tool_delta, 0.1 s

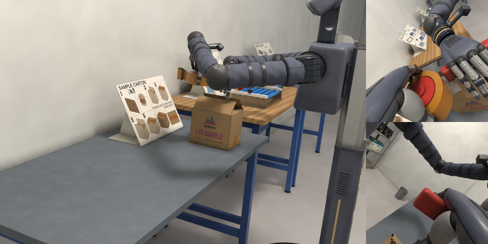R 228 395 1937, -13 86 -50, -12 -51 -85, 76, tips 15 -5 124, 22 87 127, 4 86 126, -13 85 122, -30 89 110. L 102 335 1963, 3 99 13, -17 14 -98, 96, tips 14 2 125, 21 -116 117, 4 -115 120, -13 -111 119, -28 -110 99. Base. Camera 1446, 2 27 96, 100 -7 0

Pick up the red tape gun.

R501500500500500500486t500500500i502482499m500484497r499483498l499483503 L501500498500500500492t502463500i499519506m500512502r501506502l500499500 B500500500
